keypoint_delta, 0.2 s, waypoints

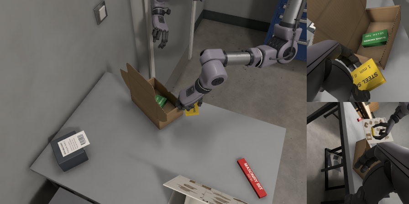R -21 896 1111, -35 87 -35, 45 -17 -88, 58, tips 15 11 124, 24 83 125, 5 83 125, -11 40 66, -27 38 60. L 113 875 674, 19 98 5, 98 -19 -3, 49, tips 15 -15 124, 23 -79 125, 5 -79 125, -12 -42 56, -28 -40 51. Base. Camera 1012, -4 78 62, 100 5 0

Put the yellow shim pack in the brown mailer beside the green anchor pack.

R500500500498501503502499496t500500500i500500500m500500500r500500500l500500500 L490496522478505489508496505t502474495i499514498m500513497r500500501l500500500 B500500500
